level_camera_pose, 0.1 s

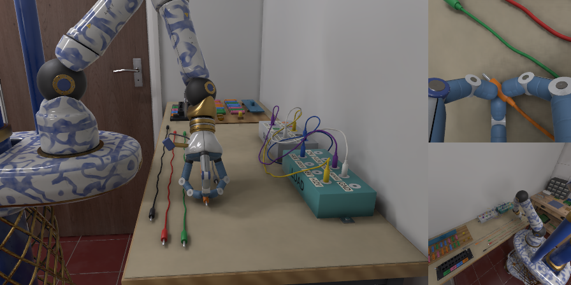R -19 350 678, 5 84 -54, -7 54 84, 9, tips 0 -11 130, 12 5 132, -12 5 132. Base. Camera 1215, 0 31 95, 100 0 0
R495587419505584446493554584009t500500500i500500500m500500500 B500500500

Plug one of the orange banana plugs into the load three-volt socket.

R495582420505586449501551586000t500501500i491498495m507498496
